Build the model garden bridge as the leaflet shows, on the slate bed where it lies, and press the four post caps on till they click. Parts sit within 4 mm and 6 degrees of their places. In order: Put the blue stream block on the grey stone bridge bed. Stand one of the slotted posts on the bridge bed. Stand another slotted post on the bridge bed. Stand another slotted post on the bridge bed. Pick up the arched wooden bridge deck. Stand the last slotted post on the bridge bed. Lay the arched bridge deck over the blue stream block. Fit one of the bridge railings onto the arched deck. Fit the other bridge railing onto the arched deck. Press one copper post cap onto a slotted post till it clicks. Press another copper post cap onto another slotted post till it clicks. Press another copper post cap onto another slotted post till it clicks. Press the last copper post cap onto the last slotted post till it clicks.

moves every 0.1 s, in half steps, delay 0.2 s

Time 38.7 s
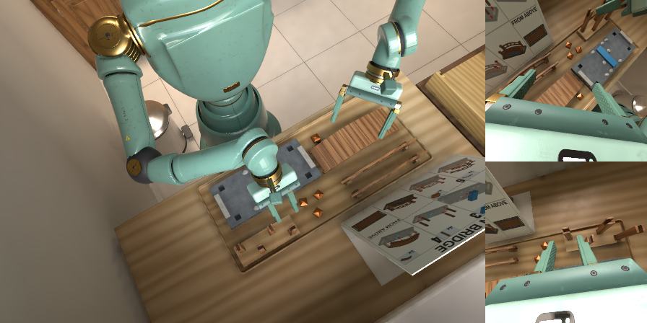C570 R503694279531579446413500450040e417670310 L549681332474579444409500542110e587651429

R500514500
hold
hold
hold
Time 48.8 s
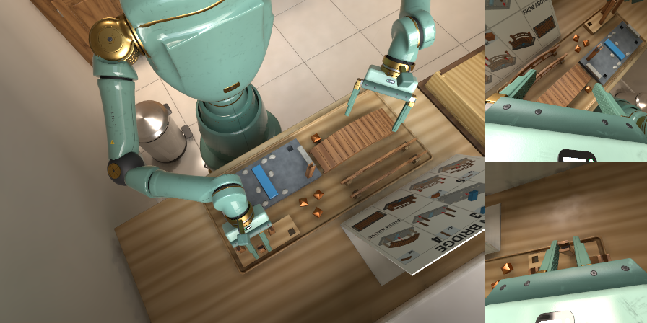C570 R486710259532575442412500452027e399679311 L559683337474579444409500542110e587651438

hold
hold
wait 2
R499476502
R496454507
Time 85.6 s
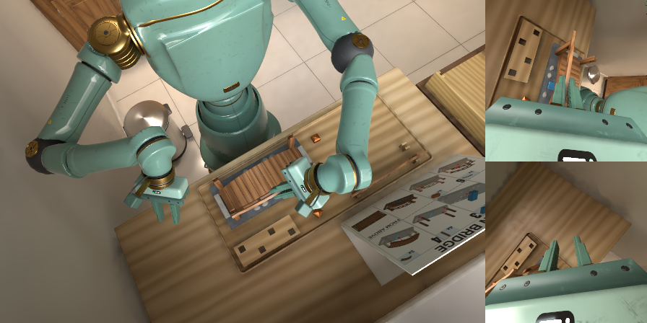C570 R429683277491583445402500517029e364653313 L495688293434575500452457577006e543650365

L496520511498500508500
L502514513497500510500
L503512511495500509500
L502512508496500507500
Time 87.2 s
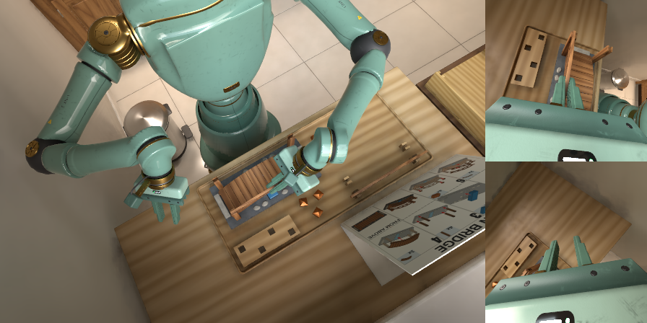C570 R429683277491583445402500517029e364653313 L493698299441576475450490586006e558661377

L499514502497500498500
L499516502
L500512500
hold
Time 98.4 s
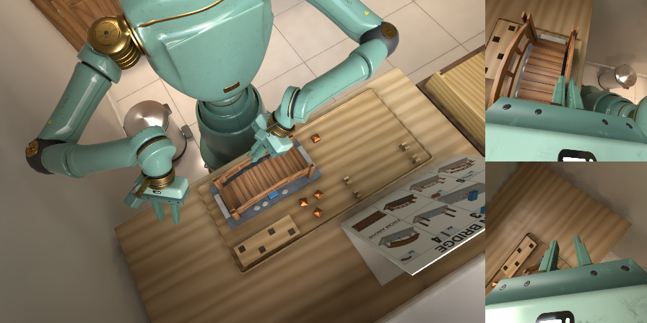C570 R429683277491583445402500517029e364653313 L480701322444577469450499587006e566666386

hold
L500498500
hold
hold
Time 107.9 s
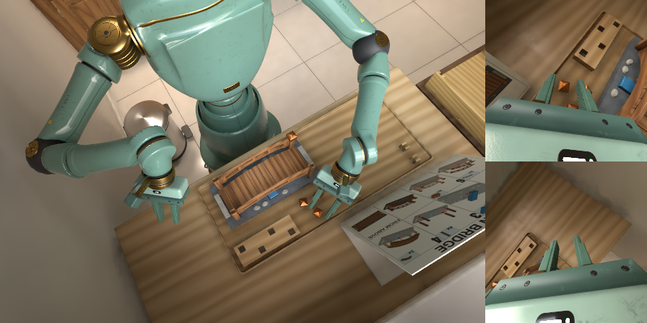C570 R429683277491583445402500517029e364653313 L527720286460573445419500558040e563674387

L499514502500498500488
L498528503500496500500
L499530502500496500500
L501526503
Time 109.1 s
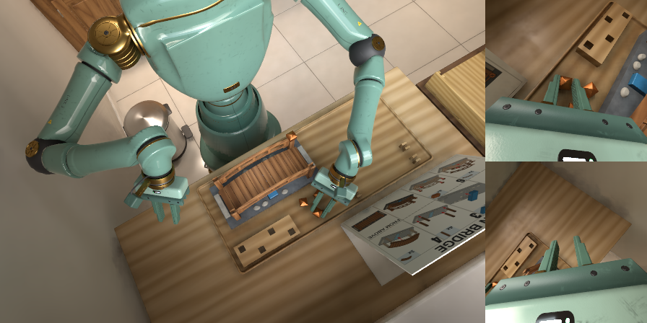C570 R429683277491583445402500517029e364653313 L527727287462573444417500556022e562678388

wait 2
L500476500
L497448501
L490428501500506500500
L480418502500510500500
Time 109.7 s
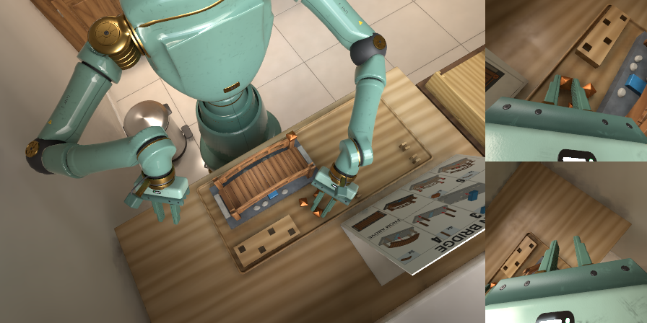C570 R430683277491583445402500517029e364653313 L527724287462573444417500556022e562677388

L466414503500514500500
L452418502500518500500
L438424502500520500500
L426436502500520500500
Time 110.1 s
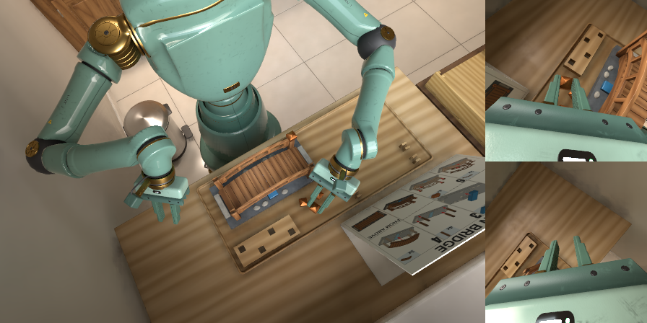C570 R430683277490583445402500517029e364653313 L521706287457573447422500563022e565668386

L416446504500520500500
L410458502500520500500
L406470502500520500500
L403482502500518500500
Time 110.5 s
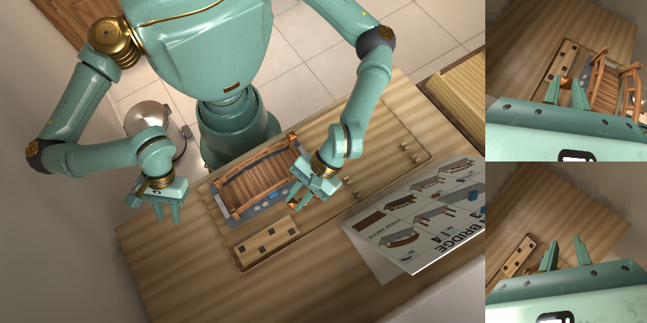C570 R429683277490583445402500517029e364653313 L504693287450573454433500574022e561661379

L405494504500518500500
L412504503500518500500
L426514502500514500500
L442520503500512500500
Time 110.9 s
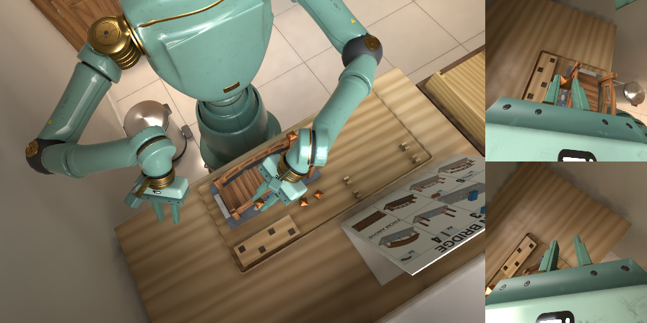C570 R429683277490583445402500517029e364653313 L483690287444574462444500583022e551658371

L468522502
L492522502
L501512503
L502502501
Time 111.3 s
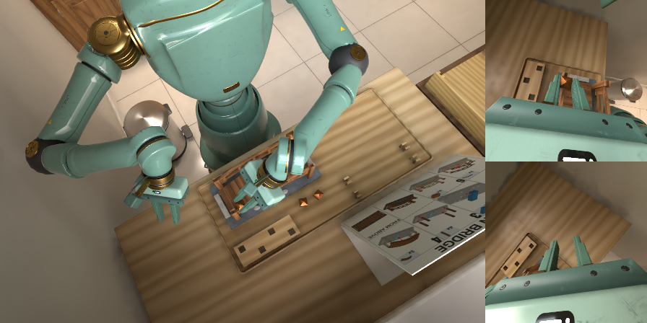C570 R429683277491583445402500517029e364653313 L473695287441574467450500587022e543660367

L500500500
hold
hold
hold
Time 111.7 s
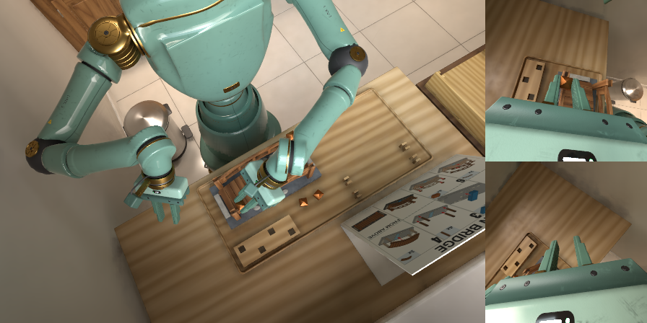C570 R429683277491583445402500517029e364653313 L473696287441574466450500587022e543661367

L489498496
L477496488497500501500
L473496486
L477498488
L488504493500498500500
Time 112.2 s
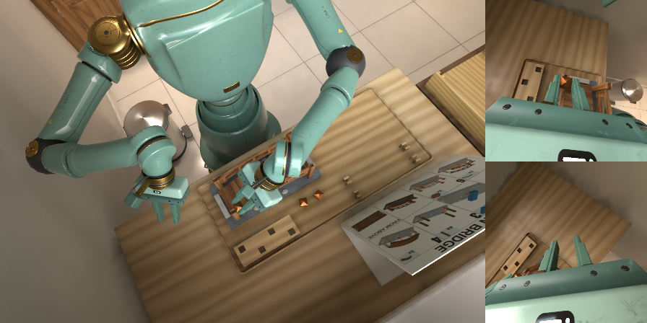C570 R429683277490583445402500517029e364653313 L471696286441573466450500587022e541661366

L496508500
L501512503
L502514501
L500514500
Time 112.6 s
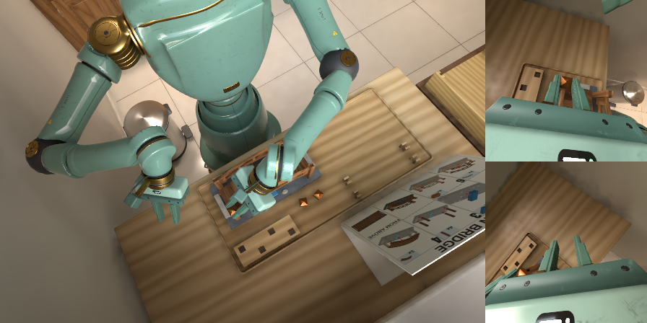C570 R429683277491583445402500517029e364653313 L467697284441573465450500586022e538661364

L499512502
hold
hold
hold
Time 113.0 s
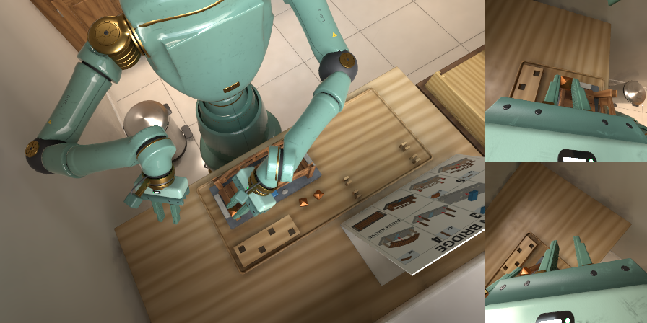C570 R429683277491583445402500517029e364653313 L467700284441573465450500586022e537663365

L500504500
L500506500
L500508500
L500510500
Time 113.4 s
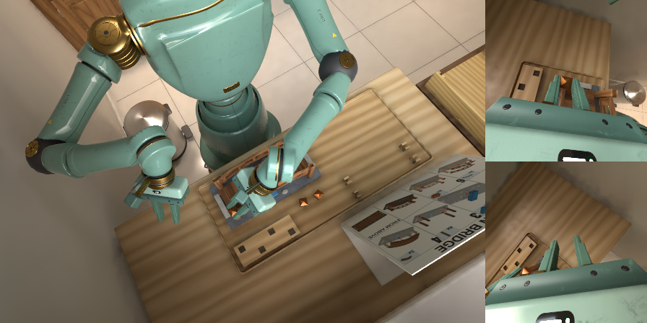C570 R429683277491583445402500517029e364653313 L467700284441573465450500586022e537663365

L500512500
L500516500
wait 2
L501512498501500498514
L500506500501500498506
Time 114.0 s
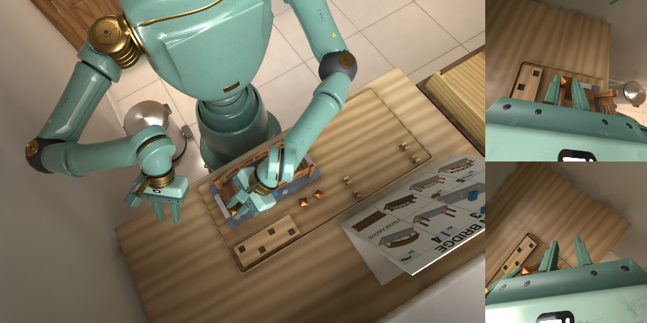C570 R429683278491583445402500517029e364653313 L467700284441572465450501586022e537664365

L500504500
L499490502
L499476502
L504462500500502500512
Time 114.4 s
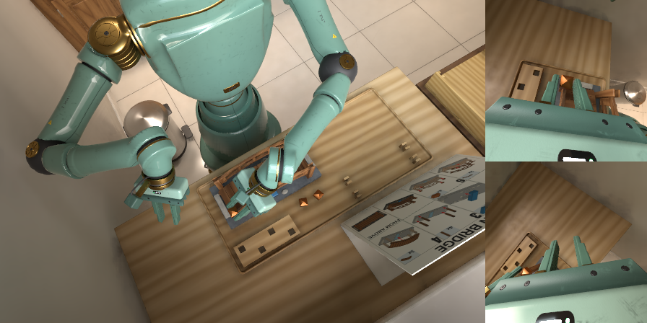C570 R429683277491583445402500517029e364654313 L467701284441573465450500586028e537664365

L526452506501506498500
L555450514501512498500
L578462518501516498500
L591480519502518497500
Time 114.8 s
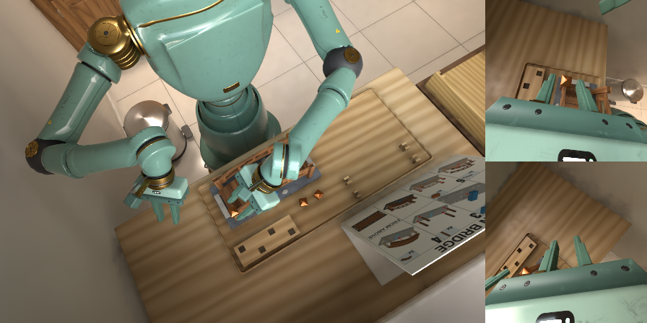C570 R429683277491583445402500517029e364653313 L471692285441573467452501588040e539659365

L597498521502520497500
L597508521502520497500
L597520521502520497500
L594530522502520497500
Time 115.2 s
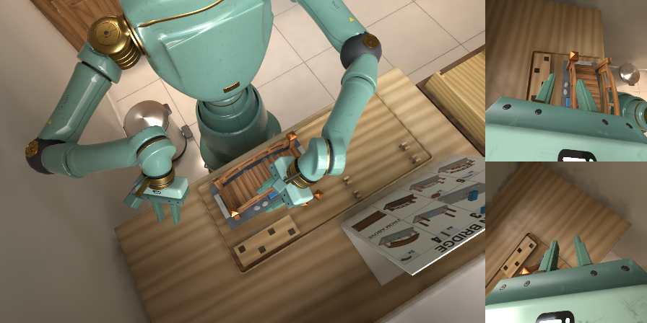C570 R429683277491583445402500517029e364653313 L491689289438575476465501594040e549655369

L585546521503520495500
L574560516503520495500
L549576511502514497500
L525584508499508497500
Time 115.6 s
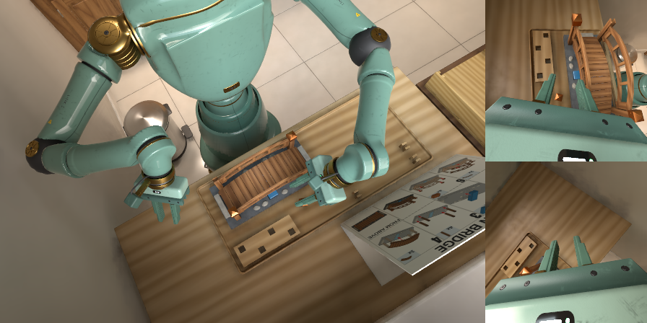C570 R430683277491583445402500517029e364653313 L511697294437577487479500598040e555655373

L509578505
L503564502500502500500
L500544500
L498528499
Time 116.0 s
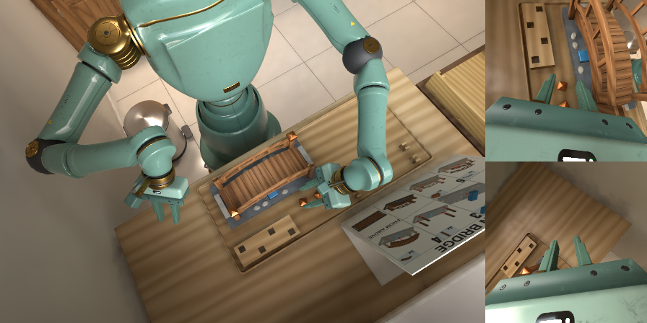C570 R430683277491583445402500517029e364653313 L516714295437577490485500599040e552662372

L500514500
hold
hold
hold
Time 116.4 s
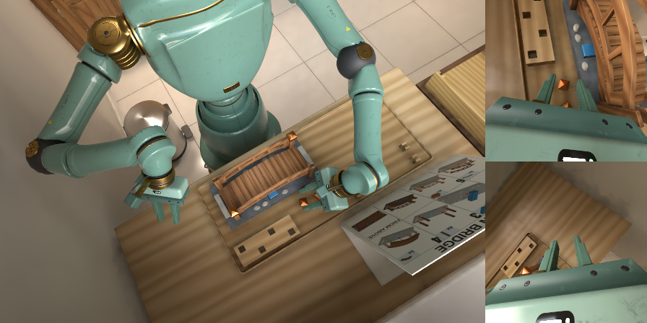C570 R429683277491583445402500517029e364653313 L516720295437577491485500599040e549665371

hold
L499514502501500498488
L499528502501498498500
L497532501
L500526500
L499516502
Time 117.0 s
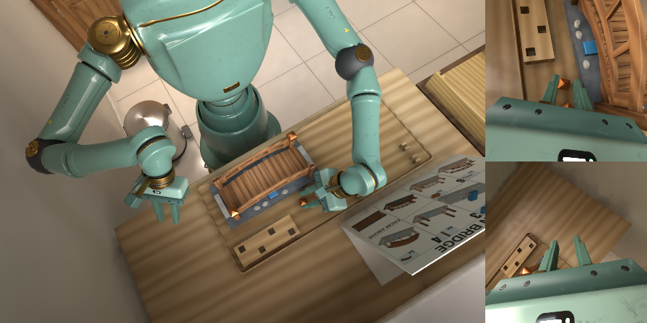C570 R429683277491583445402500517029e364653313 L516723295438578491485500599028e548666371

hold
L500500500
hold
L500498500500500500472
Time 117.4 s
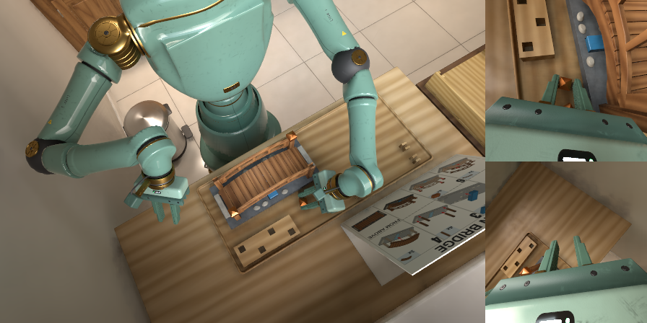C570 R429683277491583445402500517029e364653313 L516727295438578491484500599028e547668371

hold
hold
hold
hold
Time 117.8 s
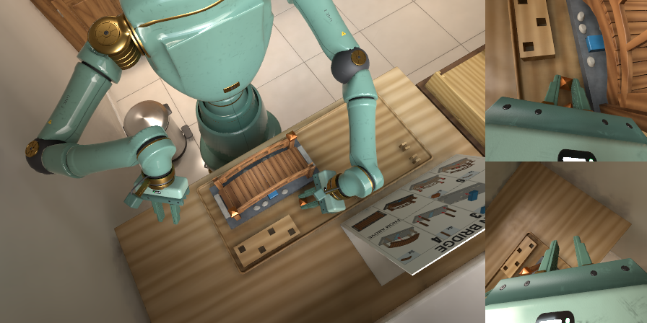C570 R429683277491583445402500517029e364653313 L516727295438578491484500599022e546668371

hold
L499476502
L499450502
L501430503
L502418504
L504412512499490502500
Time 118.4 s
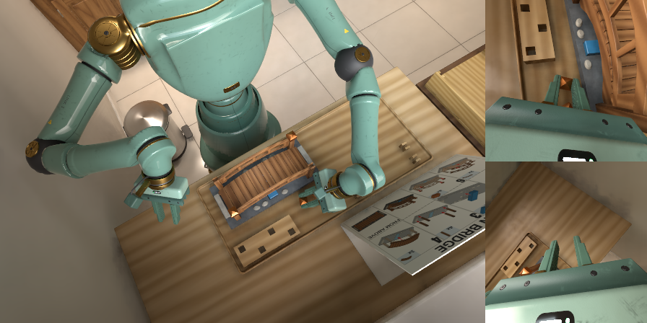C570 R429683277491583445402500517029e364653313 L516722295438578490484500599022e549666371

L509412524499480502500e566480546
L522422541499476502500
L529436557501474503500
L530456567501474503500
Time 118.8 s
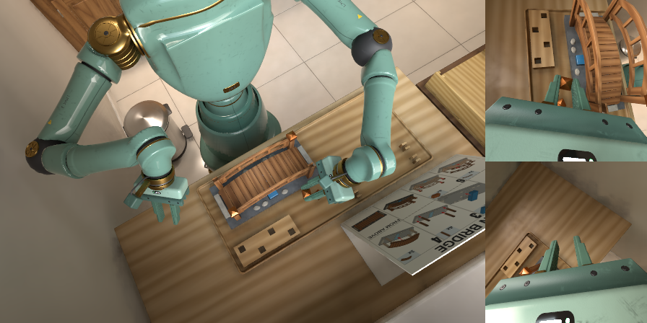C570 R429683277491583445402500517029e364653313 L517704297439578485477500597022e560659377

L534472572502474501500
L531488565502478501500
L523500551501484503500
L513514529500490500500
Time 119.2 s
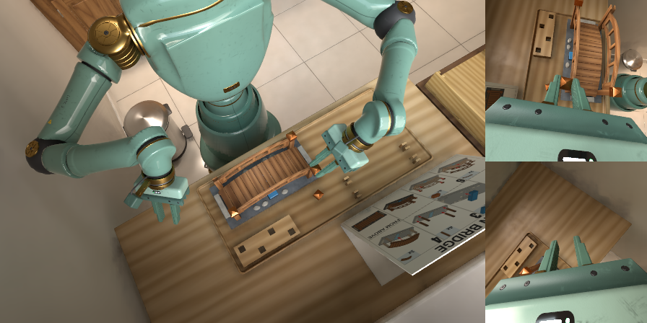C570 R429683277491583445402500517029e364653313 L524693311443578473457501590022e575657395

L504520509
L499514502502500501500
L500504500
hold
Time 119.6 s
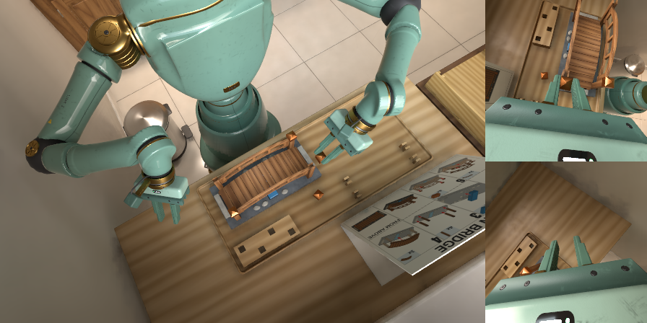C570 R429683277491583445402500517029e364653313 L527695318446578468450501587022e579659404

hold
L499500502
hold
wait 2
L488498493
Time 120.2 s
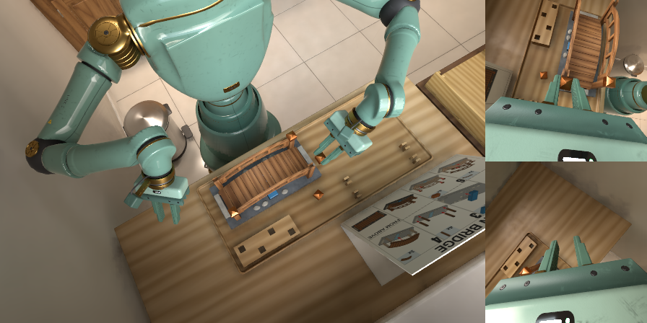C570 R430683277491583445402500517029e364653313 L527696318445577468450500587022e579660404

L476500486498500499500
L472500485
L477500488497500501500
L485506493
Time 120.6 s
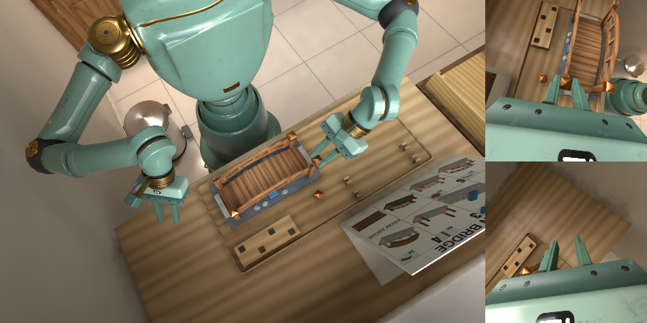C570 R429683277490583445402500517029e364653313 L524696316445577468450500587022e578660402

L494510499
L500512500
L500514500
L499514502
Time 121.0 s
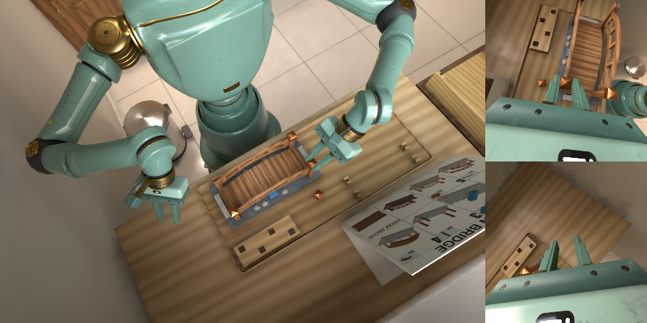C570 R430683277491583445402500517029e364653313 L521698315445577467450501587022e577661400

L499512502
hold
hold
L500504500
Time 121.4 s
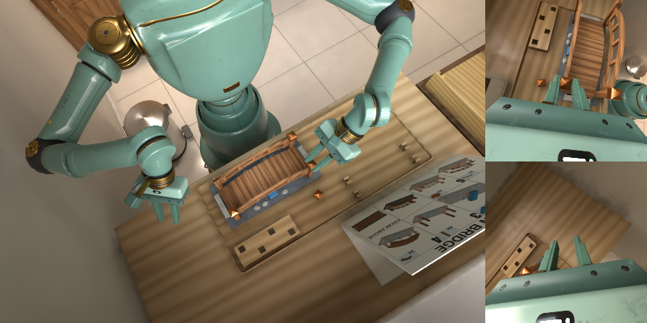C570 R429683277491583445402500517029e364653313 L521700315445577467450501587022e576662400

hold
L500502500500500500514
L500502500500500500506
hold
L499496502
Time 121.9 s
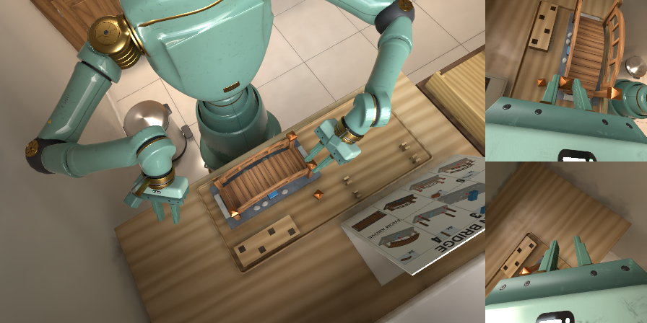C570 R429683277491583445402500517029e364653313 L521700315445577468450501587037e576663400

L499492502
L500474500
L501456498500500500512
L509454485499490502500
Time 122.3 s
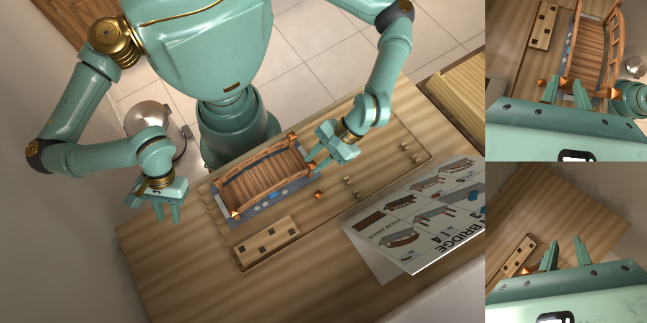C570 R429683277491583445402500517029e364653313 L521700315445577468450501587028e576662400

L517462468498480503500
L522478455497472505500
L526498448497468505500
L524522456497472505500
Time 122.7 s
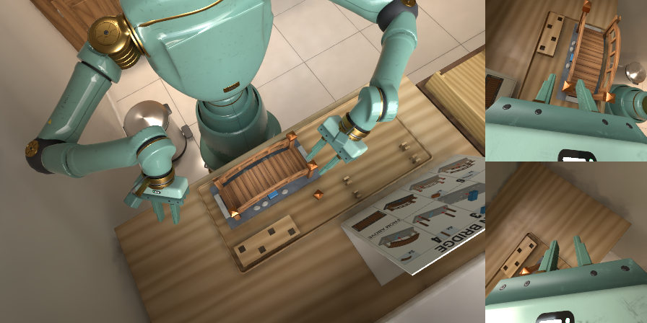C570 R429683277491583445402500517029e364653313 L523691311446576463444501583040e577659399

L518546469496478502500
L510572483497486501500
L503586495
L500580500
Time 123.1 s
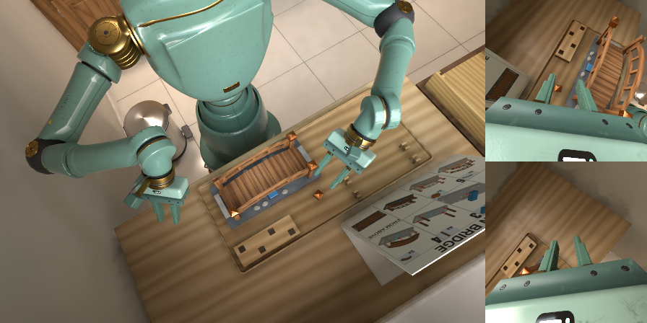C570 R429683277491583445402500517029e364653313 L528696302453574451428500569040e575662397

L499568502
L499546502
L499528502
L500514500
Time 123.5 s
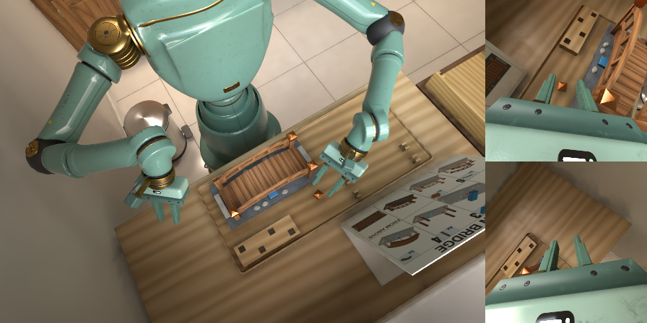C570 R430683277491583445402500517029e364653313 L529713301454573450427500568040e572671398

hold
hold
hold
L501500503
hold
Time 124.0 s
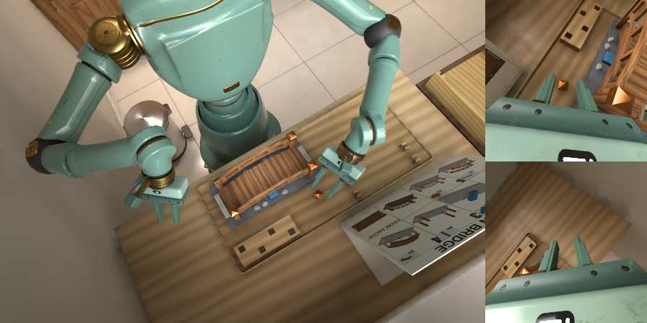C570 R429683277491583445402500517029e364653313 L529717301454573450426500568040e572672398

hold
hold
L500508500500500500488
L500516500500498500500
L499522502
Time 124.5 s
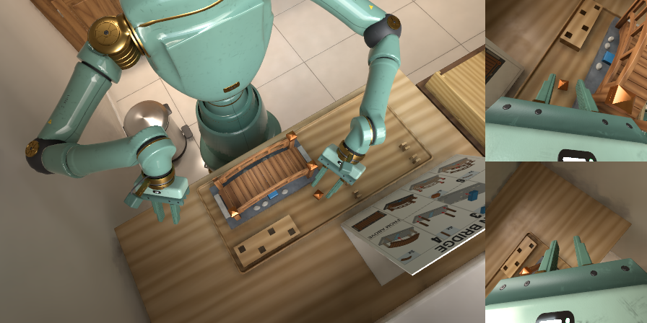C570 R429683277491583445402500517029e364653313 L529717301454573450426500568040e572673398

L501522503
L500522500
L500524500
L500522500
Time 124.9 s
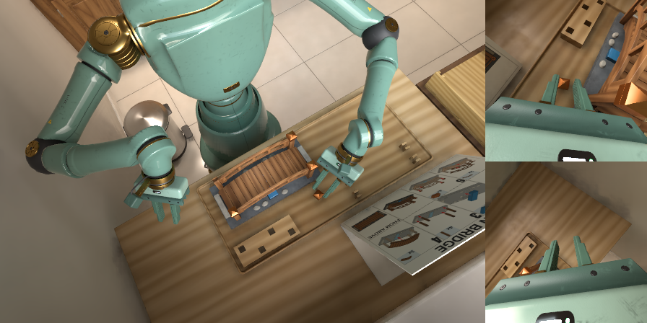C570 R429683277491583445402500517029e364653313 L529721301455573449426500567028e571675399

L499518502
L499512502
hold
hold
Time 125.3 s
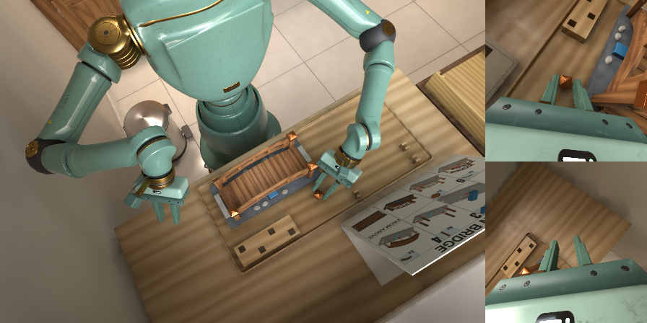C570 R429683277491583445402500517029e364653313 L529726301454573450426500567028e570677399

L500498500500500500472
hold
hold
hold
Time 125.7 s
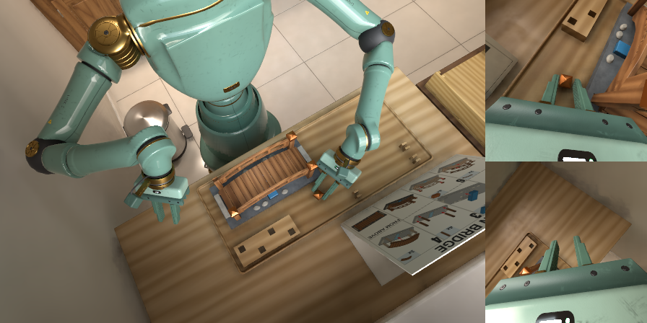C570 R429683277491583445402500517029e364653313 L529727301455573449426500567022e569677398

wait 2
L499470502
L499440502
L501418503
L499402502
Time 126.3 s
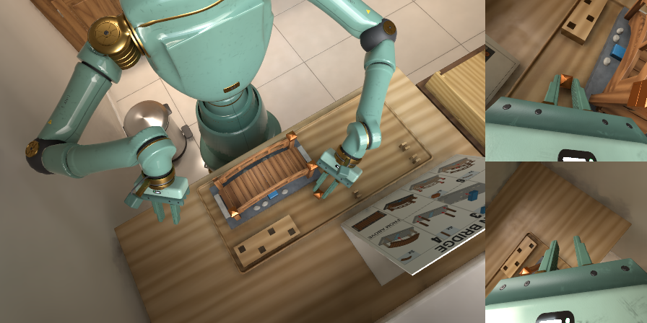C570 R430683277491583445402500517029e364653313 L529723301455573449426500567022e570676399

L487400502500504500500
L469404505500506500500
L440424511502508501500
L416442512500512500500
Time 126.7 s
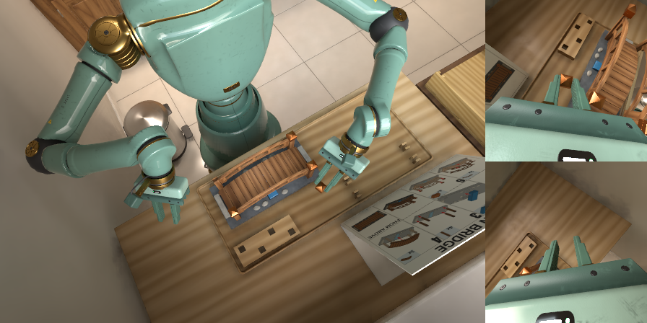C570 R430683277490583445402500517029e364653313 L527702301454573450427501568022e574667398

L403458514500514500500
L395470516500514500500
L394480518499514502500
L392486517499514502500
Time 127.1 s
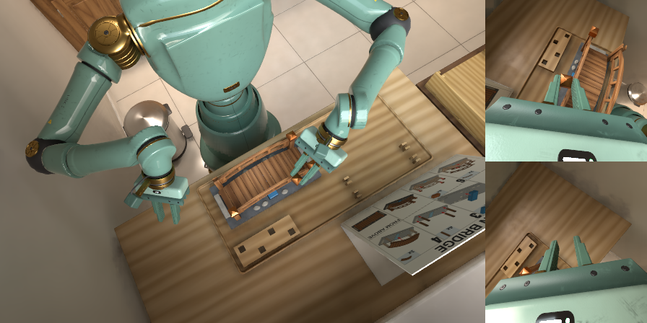C570 R429683277490583445402500517029e364653313 L508690304450574454433500574022e572661392

L394494518500514500500
L394500518500514500500
L392504517500514500500
L399512517500514500500
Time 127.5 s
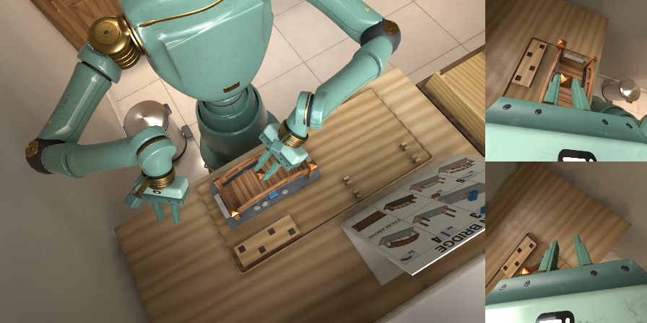C570 R429683277490583445402500517029e364653313 L484688307445574460441500581022e564660382

L414518516499512502500
L434522512499508502500
L465522507
L489520503
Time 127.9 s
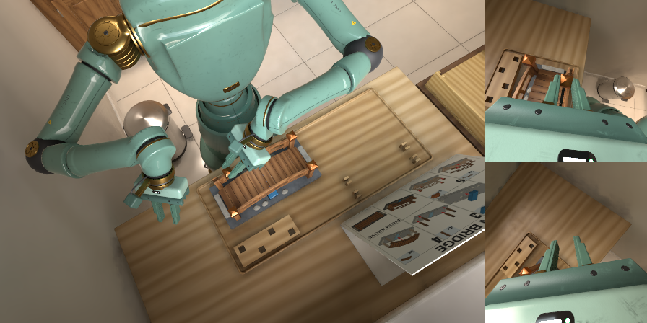C570 R429683277490583445402500517029e364653313 L464692310441573465449500586022e553662373

L500512500
L502504501
hold
hold
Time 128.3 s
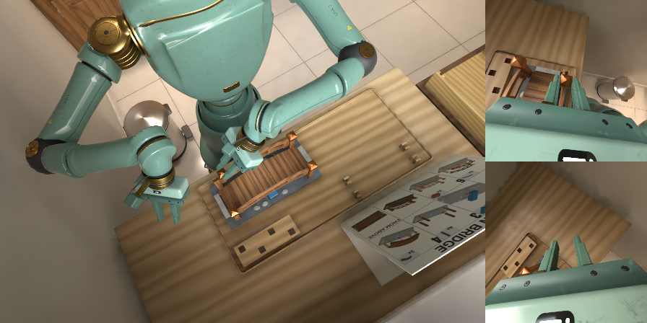C570 R430683277491583445402500517029e364653313 L461695310441573466450500587022e550665372

hold
L489502496
L477504488503500499500
L472504488
L477504488
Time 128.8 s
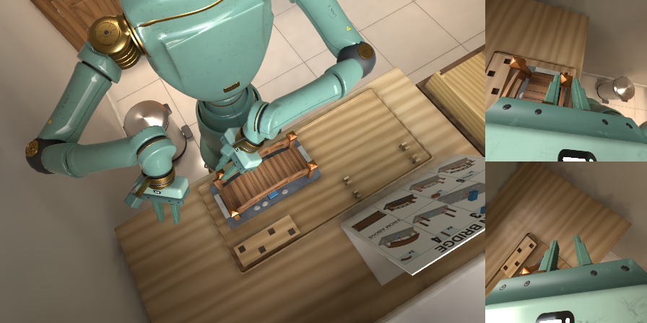C570 R430683277490583445402500517029e364653313 L459696309441573466450500587022e549665372

L487506495
L496510500
L500512500
L500512500
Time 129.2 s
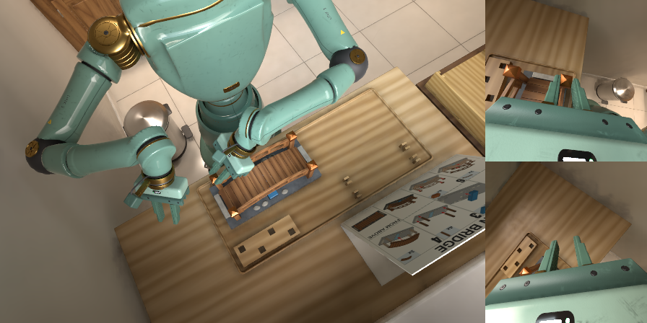C570 R429683277491583445402500517029e364653313 L455697307441574467450499587022e544665369

L500512500
L499512502
L501508503
hold
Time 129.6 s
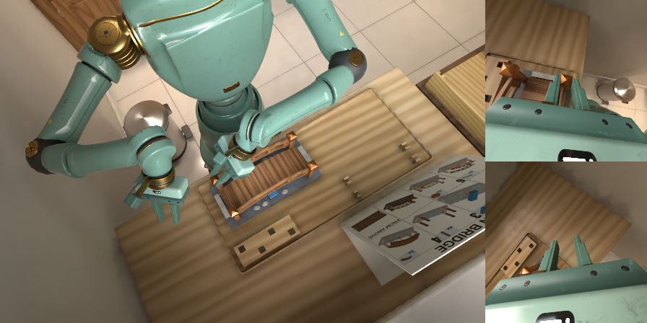C570 R429683277491583445402500517029e364653313 L455700307441574467450499587022e544667369

L499506502
hold
L499506502501500498515
L499504502501500498506
L500498500
